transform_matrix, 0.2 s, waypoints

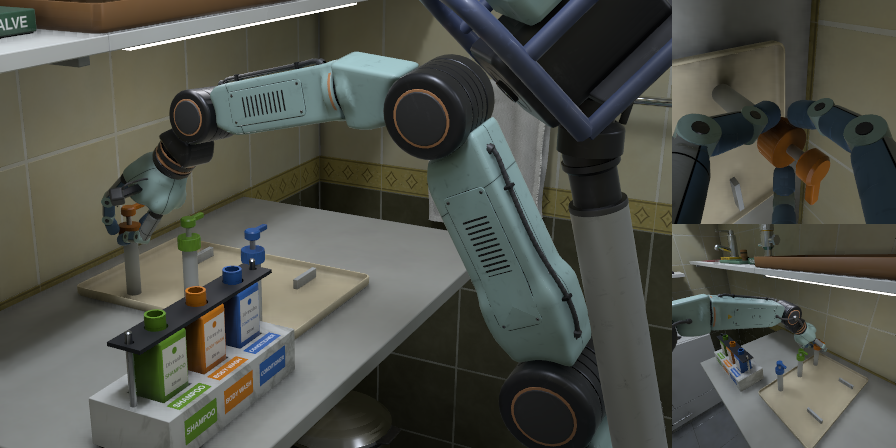R 588 -276 961, 58 -28 -76, 38 -74 56, 35, tips 0 -12 147, 10 6 147, -46 26 147. Base. Camera 207 1044 1428, 5 -95 -32, -100 -5 0
matrix: 0.724 0.376 0.579 0.588 0.611 -0.740 -0.283 -0.276 0.322 0.558 -0.765 0.961; gripper: 0.035; thumb: 0.000 -0.012 0.147; index: 0.010 0.006 0.147; middle: -0.046 0.026 0.147
base: 0.000 0.000 0.000

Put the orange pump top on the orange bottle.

matrix: 0.723 0.376 0.579 0.588 0.611 -0.739 -0.283 -0.278 0.322 0.559 -0.764 0.960; middle: -0.046 0.027 0.147
